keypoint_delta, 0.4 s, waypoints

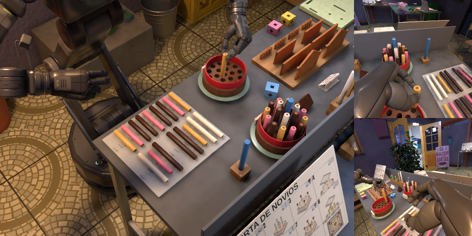R -215 776 748, 47 61 64, 88 -28 -37, 24, tips 15 27 124, 23 66 126, 7 66 125, -10 40 66, -21 39 60. L 165 924 992, -48 78 -40, -63 1 77, 3, tips 15 -34 124, 16 -59 125, 7 -45 63, -10 -43 56, -21 -40 52. Base. Camera 1932, 0 79 62, 100 0 0

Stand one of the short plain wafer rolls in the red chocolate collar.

R500500500500500500500500500t500500500i500500500m500499500l500500500 L498536501506500494500499501t501491497i501509497m500500500r500500499l500499500 B500500500
